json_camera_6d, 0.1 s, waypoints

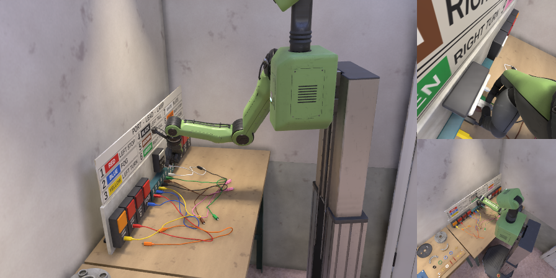R -178 128 1678, -22 97 10, 21 -5 98, 1, tips 18 35 106, 18 57 108, 7 46 62, -10 44 55. Base. Camera 877, -4 -92 -39
{"arm": {"position": [-0.178, 0.128, 1.678], "rotation": [-0.951, -0.237, 0.196, 0.214, -0.052, 0.975], "gripper": 0.001, "thumb": [0.018, 0.035, 0.106], "index": [0.018, 0.057, 0.108], "middle": [0.007, 0.046, 0.062], "ring": [-0.010, 0.044, 0.055]}, "base": [0.000, 0.000, 0.000]}

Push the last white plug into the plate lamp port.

{"arm": {"position": [-0.182, 0.127, 1.678], "rotation": [-0.951, -0.239, 0.197, 0.215, -0.054, 0.975], "gripper": 0.001, "thumb": [0.018, 0.046, 0.101], "index": [0.020, 0.047, 0.101], "middle": [0.007, 0.045, 0.061], "ring": [-0.010, 0.043, 0.056]}, "base": [0.000, 0.000, 0.001]}
